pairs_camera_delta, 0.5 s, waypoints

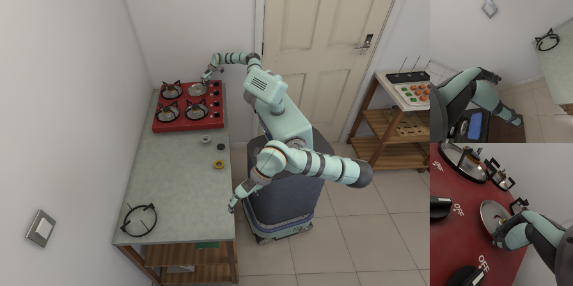R -66 -418 1803, -2 72 70, -90 29 -32, 0, tips 12 31 104, 20 41 104, 5 44 104. L 94 190 813, 9 68 73, 86 -42 28, 81, tips 13 10 103, 18 -89 104, 3 -90 105. Base. Camera 1118, -9 -67 -73

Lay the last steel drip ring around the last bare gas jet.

R: position x=-3 y=-5 z=+6 rotation rx=-0.3 ry=-3.6 rz=-4.3 thumb thumb_x=+5 thumb_y=+22 thumb_z=-10 index index_x=-2 index_y=-7 index_z=-3 middle middle_x=-1 middle_y=-9 middle_z=-5 | L: position x=+0 y=+0 z=+0 | base forward=+0 left=+0 turn_left=+0.0
